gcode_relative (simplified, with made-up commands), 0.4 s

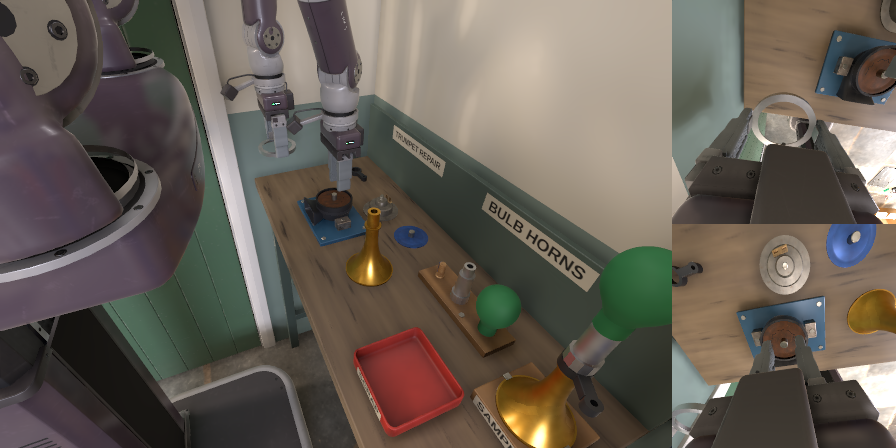R 403 151 101, 1 1 -100, 1 -100 -1, 32. L 308 307 135, 1 0 -100, -2 -100 0, 87. Base. Camera 168 -416 474, 29 72 -63, 93 -37 0

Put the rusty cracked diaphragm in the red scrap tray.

T1 G91 G1 X-8.0 Y1.9 Z0.5
T2 G91 G1 X0.0 Y0.0 Z0.0 A0.0 B0.0 C0.0 S76.0
